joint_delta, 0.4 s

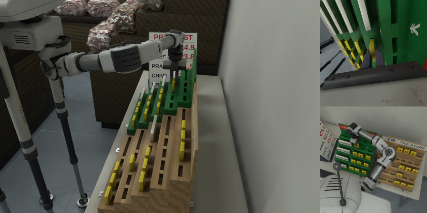R joints 26 106 -92 98 -74 86 -20, 719 209 228, 1 0 -100, 100 1 1, 11. Torso joints 685. Base. Camera 761 -900 783, -8 84 -54, 99 11 3

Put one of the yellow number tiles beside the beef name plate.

R502499499502498498499489
